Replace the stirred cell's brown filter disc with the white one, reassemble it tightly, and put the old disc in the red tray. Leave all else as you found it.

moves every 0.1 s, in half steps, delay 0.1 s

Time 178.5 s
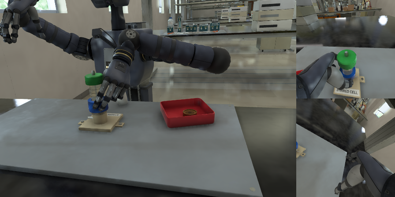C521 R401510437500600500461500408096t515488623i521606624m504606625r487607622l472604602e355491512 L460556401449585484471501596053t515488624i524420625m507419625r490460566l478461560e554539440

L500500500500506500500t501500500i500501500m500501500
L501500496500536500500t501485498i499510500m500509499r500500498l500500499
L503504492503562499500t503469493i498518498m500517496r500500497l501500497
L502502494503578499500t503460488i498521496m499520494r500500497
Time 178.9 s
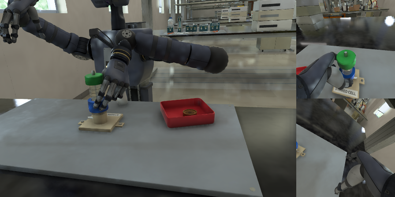C521 R401510438500600500461500408096t515488623i521606624m504606625r487607622l472604602e355491512 L460556401449585488478501597051t515486624i524420625m506420625r490460566l478461559e557539442

L500502493501582498500t502465490i499517497m499517495r500500497l501499497
L498502492500582500500t501470492m500516496r500500497
L498502492502582501500t501475494i499514498m500513497r500500497l501499498
L496502492502584501500t500482497i499511499m500510499r500500497l500500498
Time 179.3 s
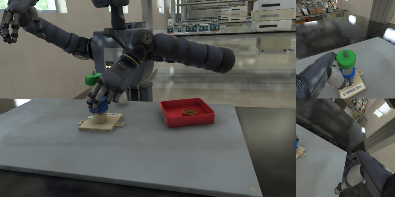C521 R401510438500600500461500408096t515488623i521606624m504606625r487607622l472604602e355491512 L461557401453585523543500590048t516484624i524421625m506421625r490460561l479460555e562542446

L493500493502586501500t500487498i499508499m500508499l500500498e444512464
L492500494500590500500t499490498i499506499m500506499r500499497l500500498e419504452
L491500496500592500500t499492499i499505499m500505499l500499498
L491500499500590500500
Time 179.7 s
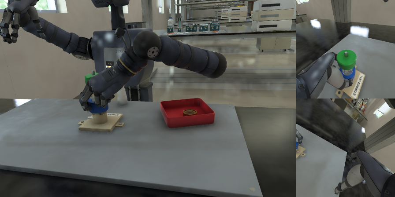C521 R401510438500600500461500408096t515488623i521606624m504606625r487607622l472604602e355491512 L460557400477585547589499545050t515486624i524421625m506421625r490459558l479460553e545543436

L493500500500586500500t500486499i499507500m500507499r500499499l500499499
L493500500500578500500t500488499i500505500m500505499
L494500501500558500500t500497500i500502500m500502500
L499500502498534499500t500501500i500499500m500499500r500501501l500501501
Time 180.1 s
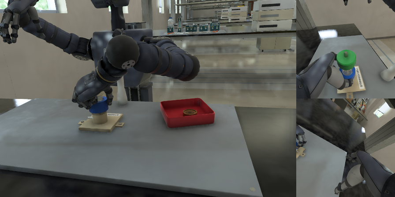C521 R401510437500600500461500408096t515488623i521606624m504606625r487607622l472604602e355491512 L459557400504585553600500492050t515486625i524421625m506421625r490458557l478459552e525540430

L502500501498504499500t500502500i500497500m500497500
L504500501500476500500t500503500i500496500m500496500
L510500500500448500500t500504500i500495500m500495500e589518515
L510500500500428500500t500504500r500500502l500500503e621518529
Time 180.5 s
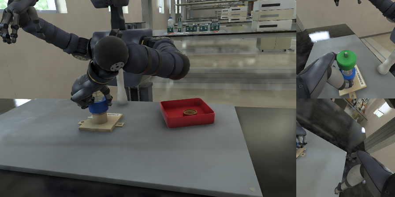C521 R400510438500600500461500408096t515488623i521606624m504606625r487607622l472604602e355491512 L459557400505585553600500490057t515490625i524418625m506418625r490459558l478460552e528541431

L511500502500416500500t500502500r499499504
L509502504500410500500i500499500r500500504
L508500506499408502500r500500504l500500502
L507498507499410502500r500500503
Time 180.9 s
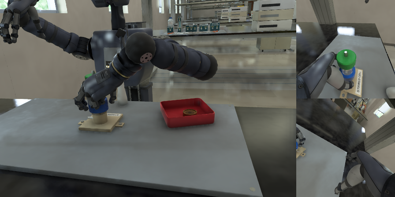C521 R401510437500600500461500408096t515488623i521606624m504606625r487607622l472604602e355491512 L460557400474585545586499551062t515492625i524415625m506415625r490459562l478460555e553543440

L507500507500414500500r500500502l500500502
L504500508500418500500r500500502
L500500510500418500500l501500502
L499500509500418500500t500499500i500501500m500502500l501501502e495498497
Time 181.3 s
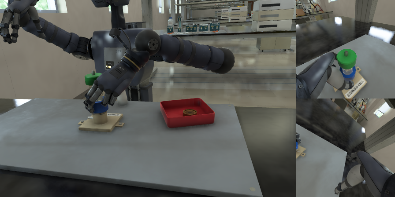C521 R401510438500600500461500408096t515488623i521606624m504606625r487607622l472604602e355491512 L461557401452585520538500592062t515492625i524415625m506415625r490459565l478460558e564540447

L500500507500418500500t500496500i500505500m500505500e475508480
L498500506500418500500
L498498503499434502500t500496500i500505500m500505500
L498498503500456500500t500496500i500499500m500499500
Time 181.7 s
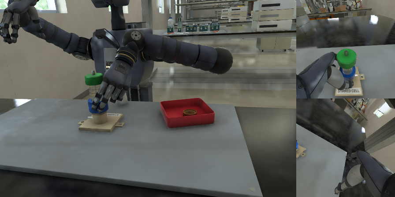C521 R401510438500600500461500408096t515488623i521606624m504606625r487607622l472604602e355491512 L461557402448585492486500599056t515489625i524418626m506418625r490459566l479461559e559541443

L501498503500484500500t500496500m500499500
L500500500500510500500t500496500
L502502497501540498500t501491499i499506499m500506499
L503502492503566499500t502475495i499515498m500514497r500500498l500500498e550498534
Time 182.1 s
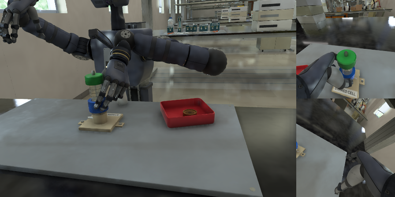C521 R401510438500600500461500408096t515488623i521606624m504606625r487607622l472604602e355491512 L460557402449585486475501597053t515485625i524417626m506418625r490459566l479461559e557541442

L501502491503580499500t503461488i498522496m500521494r500500497l501500497e550498534
L500500493500584500500t502463489i498519497m500519495
L498500492500584500500t501467491r500500497l501499497
L497500491502584501500t501472493i499516498m500516497r500500497
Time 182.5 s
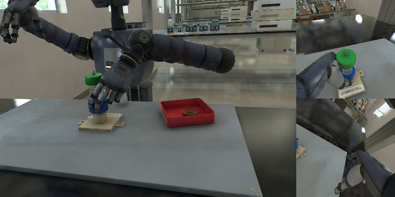C521 R401510438500600500461500408096t515488623i521606624m504606625r487607622l472604602e355491512 L461557401450585514525500597048t516483624i524420625m506420625r490459563l479461557e563541447

L496500492501584503500t500479496i499512499m500512498l500500498
L495500494501586503500t500484497i500509499m500509498r500500497l500500498
L492500494500590500500t499488498i499507500m500508499l500500498
L491500496500592500500t499491499i499506500m500506499r500499497l500499498
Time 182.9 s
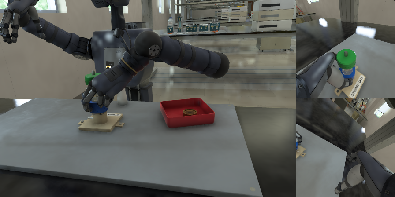C521 R401510438500600500461500408096t515488623i521606624m504606625r487607622l472604602e355491512 L460557400467585541578499563049t515484625i524420625m507420625r490460560l479460554e555544441

L491498499499588502500l500499498
L491500499499584502500t500486498i500507499m500508499
L494500501500572500500t500491499i500504499m500504499
L496498502498550499500t500499500i501500500m501500500r500500501l500501501
